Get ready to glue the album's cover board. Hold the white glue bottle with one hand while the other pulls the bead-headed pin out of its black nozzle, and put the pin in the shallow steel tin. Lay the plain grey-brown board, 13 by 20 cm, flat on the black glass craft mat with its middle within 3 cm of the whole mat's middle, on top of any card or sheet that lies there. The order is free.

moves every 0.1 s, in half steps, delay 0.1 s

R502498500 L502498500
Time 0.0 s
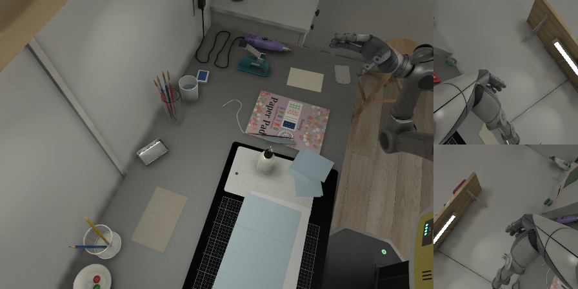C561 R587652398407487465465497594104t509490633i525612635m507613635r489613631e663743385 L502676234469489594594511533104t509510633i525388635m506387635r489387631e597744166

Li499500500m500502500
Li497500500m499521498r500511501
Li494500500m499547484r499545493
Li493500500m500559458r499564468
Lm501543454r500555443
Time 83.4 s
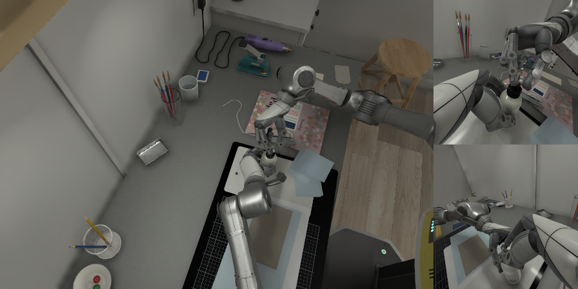C561 R539709355514571430402500480000t516535634i518557635m507547580r489543571e630718399 L538729356558568544560500420042t513481634i525424636m507423635r489429631e532707227

Rt501510497m500500496r500500497 Lt498469492
R502498498t500509497m500500497r500500497 Lt498469492
Rt500509497m500500497r500500497 Lt498470492
Rt500509498m500500497r500500497 Lt498470492
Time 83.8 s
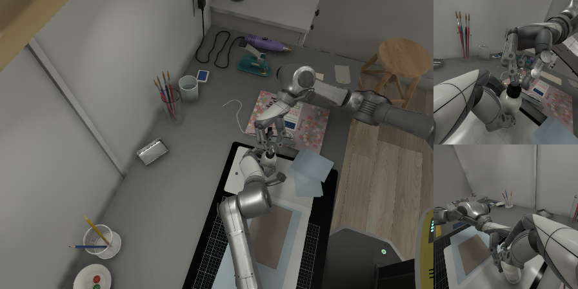C561 R539709355514571430402500480000t516538634i518556635m507547575r489544567e631718399 L538729356558568544560500420042t513481634i525423636m507423635r489429631e532707227

R502496498t500509498m500500497r500501497 Lt498469492
R502494498t501509498i502491497m500500497r500501497 Lt498469492
R500492498t501510497m500500497r500501497 Lt498469492
R500490498t501510497i502490496m500500497r500501497 Lt498469492
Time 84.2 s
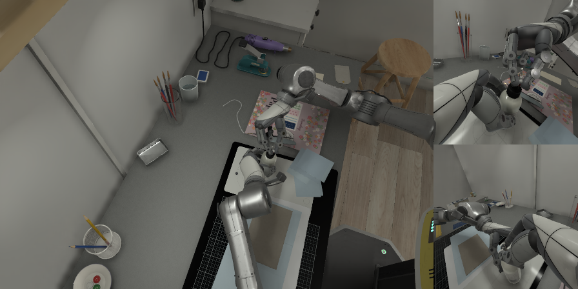C561 R540709355514571430402500480000t516538634i518556635m507548572r489545563e630718400 L538729356558568544560500420042t513481634i525424636m507423635r489429631e532707227

R502490498t500510497m500500497 Lt498469492
R502488498t500510497m500501498r500501498 Lt498470492
R502488498t500511497i501489496m500501498r500501499 Lt498470492
R500488498t501512496 Lt498469493
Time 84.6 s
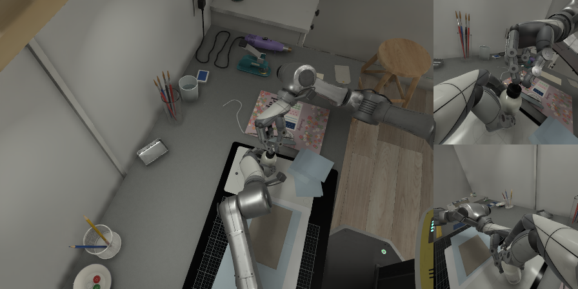C561 R539707355514571430402500480000t516538634i518556635m507548568r489546560e630717400 L538729356558568544560500420042t513481634i525424636m507423635r489429631e532707227

Rt501512496 Lt498469492
Rt501512496 Lt498469492
Rt500511496 Lt498470492
R502498498t500511496 Lt498470493
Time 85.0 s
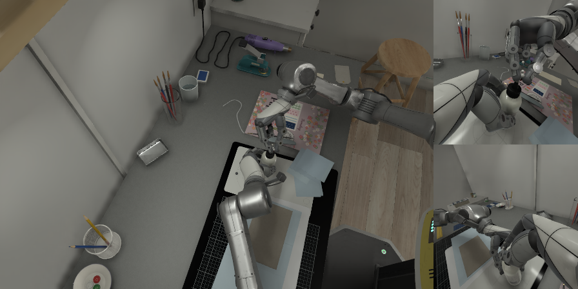C561 R539706355514571430402500480000t517538634i518556635m507549567r489546560e629716400 L538729356558568544560500420042t513481634i525424636m507423635r489429631e532707227

Rt500511496 Lt498470493
R502494498t500511496 Lt498470493
R502492498t500511496 Lt498470493
R502488498t500511497 Lt498469492
R500488498t500511497i502489495 Lt498469492i498515496
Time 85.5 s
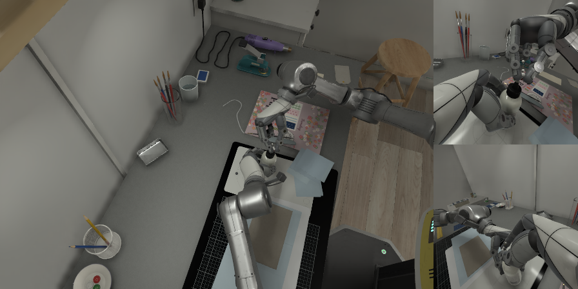C561 R539705355514571430402500480000t517538633i518556635m507549567r489546560e629716401 L538729356558568544560500420042t513481634i525424636m507423635r489429631e532707227

R500486498t500511497 Lt498469492
R502486498t500511496 Lt498469492
R502484498t500512496 Lt498468492i498516496
R502484498t500511496 Lt498468492
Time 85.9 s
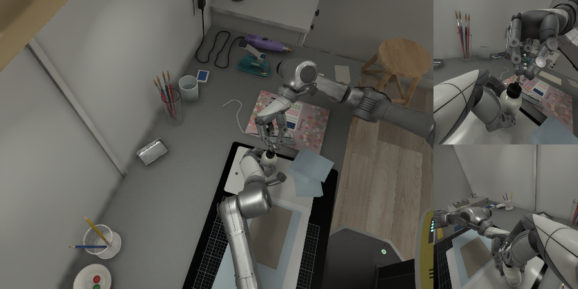C561 R539703355514571431402500480000t517538634i518555634m507549567r489546560e628715401 L538729356558568544560500420042t513481634i525424636m507423635r489429631e532707227

R500484498t500511497 Lt498468492
R500484498t500511497i502490496 Lt498469492
R502486498t500511497 Lt498469492
R501488496t500511496 Lt498469492
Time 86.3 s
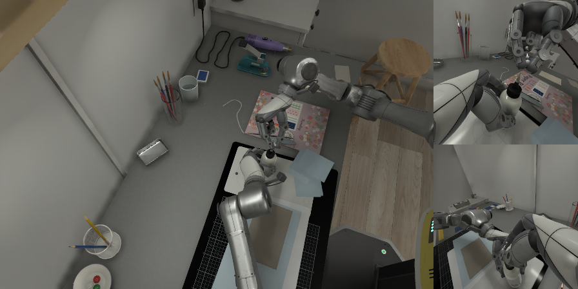C561 R539700355514571431402500480000t517538634i518555634m507549567r489546560e627713402 L538729356558568544560500420042t513481634i524424636m507423635r489429631e532707227

Rt500511496 Lt498468492
Rt500511496 Lt498468492
Rt500511497 Lt498469492i499516496
Rt500511497 Lt498469492
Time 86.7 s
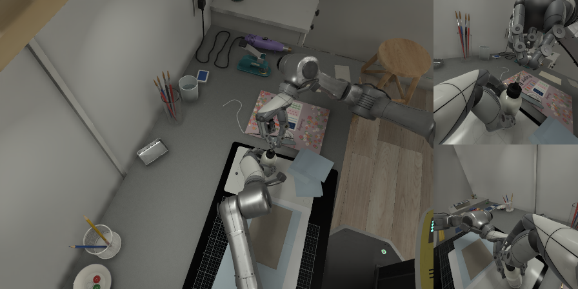C561 R539699355514571431402500480000t517539633i519555635m507549567r489546560e627713402 L538729356558568544560500420042t513481634i524424636m507423635r489429631e532707227

R500494498t500511497 Lt498469492
R492482499502504498500t500511496 Lt498469493
R478472501502510498500t500511496 Lt498469493
R460476504502520500500t500511496 L502498498500494500500t498469493r500502500
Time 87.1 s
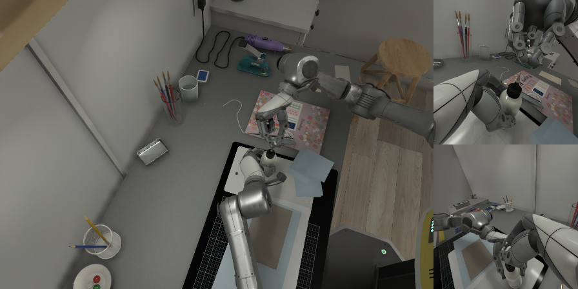C561 R538697355513571431402501482000t517539634i519555635m507549567r489546560e625710403 L538729356558568544560500420042t513481634i525424636m507423635r489429631e532707227

R446484506502528500500t500511497e473490496 L501496496500486500500t498469493i498515496
R436486507502534500500t500511497e469490493 L503496495500480500500t498470492
R428488507504538499500t500511497 L505496495502476500500t498470492r500503499
R426488507504538499500t500511496 L505498495502476500500t498469492
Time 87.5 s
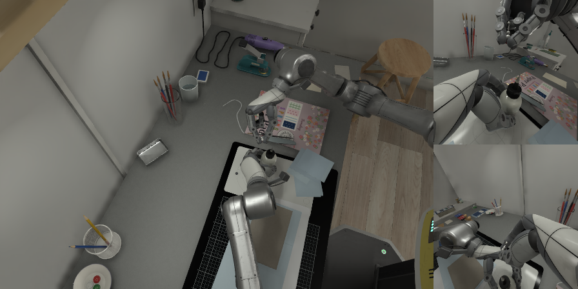C561 R525694357499571430400502503000t517539634i519555635m507549567r489546560e619707403 L538728356553568550569500427042t513481634i525424636m507423635r489429631e532707225

R426488505504538499500t500511496 L503498493500476500500t498468492i498516496
R424490507504540499500t500511496 L503498493500476500500t498468492
R424494505504540499500t500511497e457486484 L503498495500478500500t498469492
R424500505504540501500t500511497e454490479 L504498497500482500500t498469492
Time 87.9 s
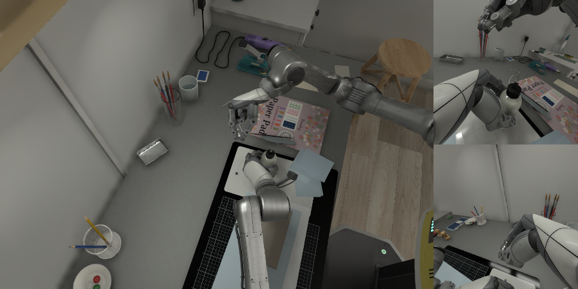C561 R508692359482573434405503530000t517539633i519555635m507549567r489546560e611703401 L538728355543568559580500441042t513481634i524424636m507423635r489429631e534711224

R424504505504540501500t500511497e454488479 L504500497500488500500t498469492
R426510505504540499500t500511496e454488477 L504500497500494502500t498469492
R426514505504540499500t500511496e451490469 Lt498469492
R424520505504540499500t500511496e448492465 L502498498500500500500t498469492i499515496
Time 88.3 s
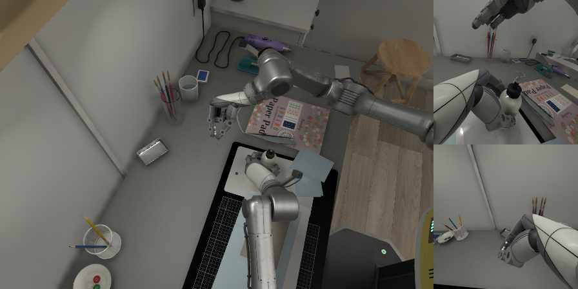C561 R491694361466574443416503554000t517539634i519555635m507549567r489546560e601700396 L538729355538568562585501447042t513481634i524424636m507423635r489429631e536713224

R422524506504540499500t500511497e447492459 Lt498469492
R422530506504540499500t500511497e445490456 Lt498469492
R424534503504540499500t500511497e445484456 Lt498469492
R424540503504540499500t500511496i501491496e444466464 Lt498469492
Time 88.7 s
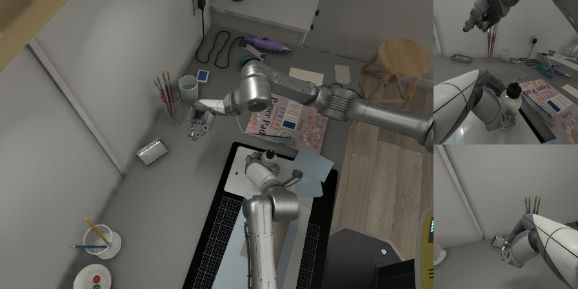C561 R474700363452576455434503575000t517539634i519555635m507549567r489546560e590698388 L538729355539568562585500447042t513481634i525424636m507423635r489429631e535713224

R424542503506540499500t500511496e441446468 Lt498469492
R424544503506540499500t500511496e436434463 Lt498469492m500512497
R424546503504540499500t500511497e430428448 Lt498469492
R424548505504540499500t500511497e422424427 Lt498470492
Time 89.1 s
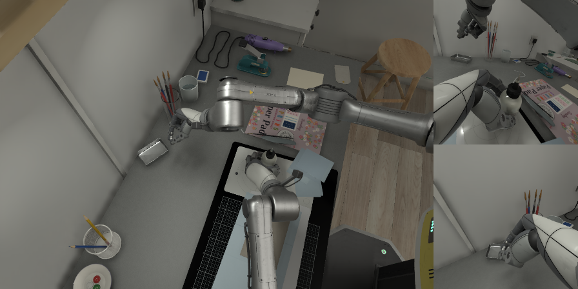C561 R457709365443577472458502591000t517539633i518556634m507549567r489546560e578685380 L538729355539568562585500447042t513481634i525424636m507423635r489429631e535713224

R428552505504538499500t500511497e421428403 Lt498470492
R444560504504530499500t500511497e429442393 Lt498470492r500502499
R464564503504522499500t500511496e448460395 Lt498470492
R486558504t500511496e464480420 Lt498470493
